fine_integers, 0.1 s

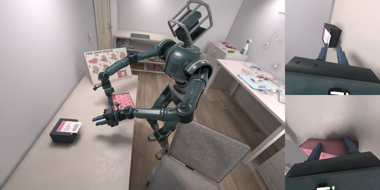R 577 5 860, -13 42 -90, 0 -91 -42, 69. L 694 223 921, 89 -25 -39, -37 11 -92, 30. Base. Camera 671 793 1551, -32 -73 -61, -94 33 10
57701,517,86014,-27004,-446,1754,6949,69404,22269,92066,-13075,17343,-11453,2973,0,0,0

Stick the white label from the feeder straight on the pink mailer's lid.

57682,518,86039,-27003,-446,1760,6949,72243,22878,91214,-12080,16787,-12589,2973,-19,3,-4
